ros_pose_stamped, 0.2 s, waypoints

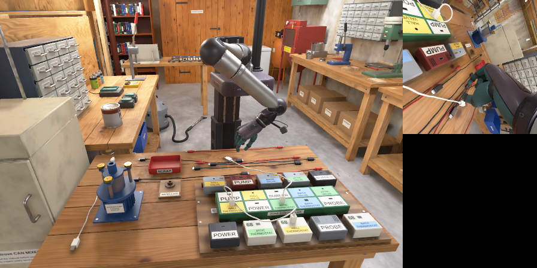R 371 -91 126, -27 -13 -95, 20 -98 7, 14, tips 15 26 124, 15 68 125, 6 43 74, -10 40 66, -21 39 59. Base. Camera 1221 -490 670, -87 21 -45, 25 97 -1
pose: {position: {x: 0.3713, y: -0.0913, z: 0.1258}, orientation: {x: 0.984, y: 0.096, z: -0.144, w: 0.050}}
gripper: {position: 0.0144}
thumb: {thumb_x: 0.0150, thumb_y: 0.0262, thumb_z: 0.1245}
index: {index_x: 0.0149, index_y: 0.0676, index_z: 0.1254}
middle: {middle_x: 0.0062, middle_y: 0.0435, middle_z: 0.0739}
ring: {ring_x: -0.0100, ring_y: 0.0402, ring_z: 0.0659}
little: {little_x: -0.0211, little_y: 0.0390, little_z: 0.0595}
base: {forward: 0.0000, left: 0.0000, turn_left: 0.000}

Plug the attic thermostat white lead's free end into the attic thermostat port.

pose: {position: {x: 0.3064, y: -0.1052, z: 0.1113}, orientation: {x: 0.948, y: 0.144, z: -0.279, w: 0.047}}
gripper: {position: 0.0148}
thumb: {thumb_x: 0.0149, thumb_y: 0.0262, thumb_z: 0.1245}
index: {index_x: 0.0145, index_y: 0.0673, index_z: 0.1253}
middle: {middle_x: 0.0061, middle_y: 0.0437, middle_z: 0.0738}
ring: {ring_x: -0.0101, ring_y: 0.0411, ring_z: 0.0658}
little: {little_x: -0.0208, little_y: 0.0389, little_z: 0.0595}
